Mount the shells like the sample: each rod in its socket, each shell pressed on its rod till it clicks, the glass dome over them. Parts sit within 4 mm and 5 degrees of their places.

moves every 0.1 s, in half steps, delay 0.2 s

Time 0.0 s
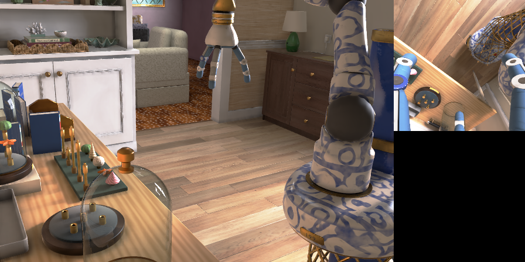C519 R517554521500600500568500427142t500418647i571541647m429541647e599498520

hold
R500494500
R500482500e500482500
R500466500e500464500
R500454500e500456500
R500448500e500456498
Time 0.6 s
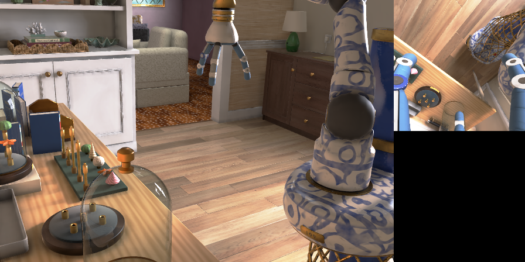C519 R517550521500600500568500427142t500418647i571541647m429541647e599496520

R500452500e500458498
R500460500e500460500
R500462500e500460500
R500464500e500460502
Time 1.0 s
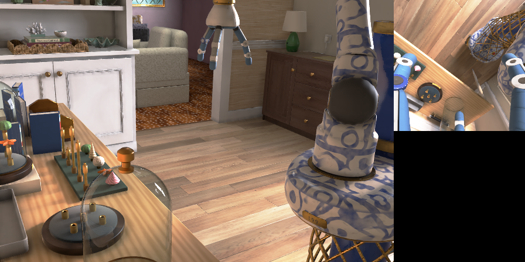C519 R517540521500600500568500427142t500418647i571541647m429541647e599486520

R500474498e500464504
hold
hold
hold
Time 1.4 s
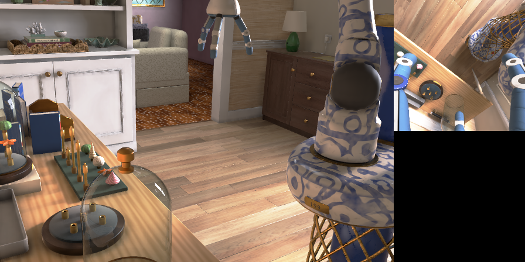C519 R517533521500600500568500427142t500418647i571541647m429541647e599478520

hold
hold
R490506488500498500500t500504500i497498500m503498500
R481514473500496500500t500509500i492495500m508495500
R468524455500494500500t500512500i490494500m510494500
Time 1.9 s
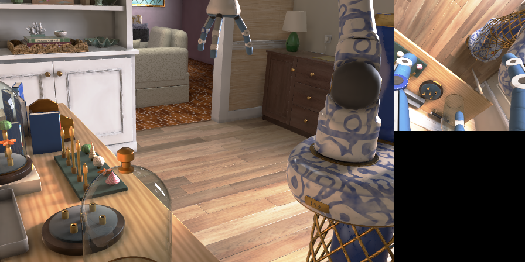C519 R517534521500600500568500427142t500418647i571541647m429541647e599478520

R458530438500490500500t500510500i491495500m509495500
R450536428500488500500t500508500i491495500m509495500
R447538426500488500500t500506500i491495500m509495500
R448536428500488502500t500505500i491495500m509495500
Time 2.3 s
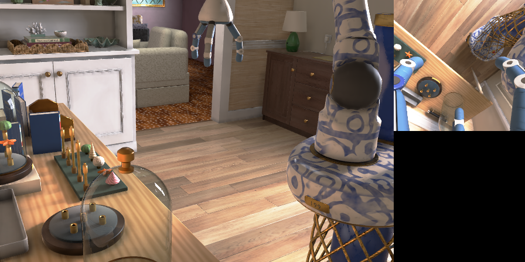C519 R511539511500600500572500430124t500430647i561535647m439535647e592477520

R454534434498490502500t500506500i491495500m509495500
R466526449498492502500t500507500i491495500m509495500
R475516465500494502500t500507500i490495500m510495500
R489506484t500508500i490494500m510495500
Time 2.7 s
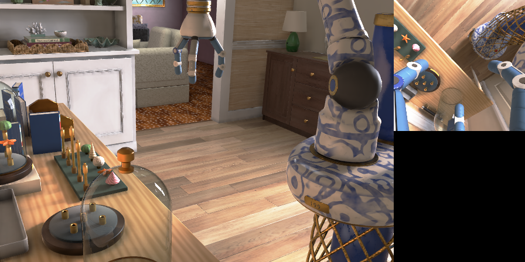C519 R500547496500600500578500437103t500437647i550529647m450529647e578477518

R496502496t500508500i490494500m510494500
R500500500t500508500i490494500m510494500
Rt500508500i489494500m510494500
Rt500510500i489494500m511493500
